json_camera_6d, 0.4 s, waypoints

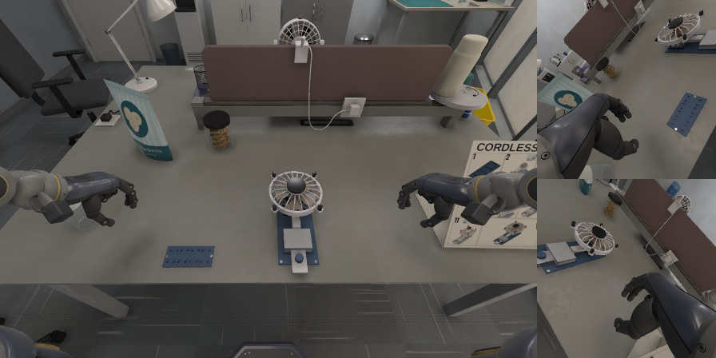R 337 77 531, 0 67 75, -42 -68 60, 40, tips 15 19 124, 24 75 125, 7 74 125, -10 40 66, -21 39 59. L -341 75 531, 0 67 74, -42 67 -61, 40, tips 15 -19 125, 24 -74 125, 6 -75 125, -10 -40 66, -22 -39 60. Base. Head 0 48. Camera 619, 0 -67 -74
{"right": {"position": [0.337, 0.077, 0.531], "rotation": [-0.908, 0.310, -0.283, -0.419, -0.678, 0.604], "gripper": 0.040, "thumb": [0.015, 0.019, 0.124], "index": [0.024, 0.075, 0.125], "middle": [0.007, 0.074, 0.125], "ring": [-0.010, 0.040, 0.066], "little": [-0.021, 0.039, 0.059]}, "left": {"position": [-0.341, 0.075, 0.531], "rotation": [0.906, 0.315, -0.284, -0.424, 0.674, -0.605], "gripper": 0.040, "thumb": [0.015, -0.019, 0.125], "index": [0.024, -0.074, 0.125], "middle": [0.006, -0.075, 0.125], "ring": [-0.010, -0.040, 0.066], "little": [-0.022, -0.039, 0.060]}, "base": [0.000, 0.000, 0.000], "head": [-0.001, 0.836]}

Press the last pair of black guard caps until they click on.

{"done": true}
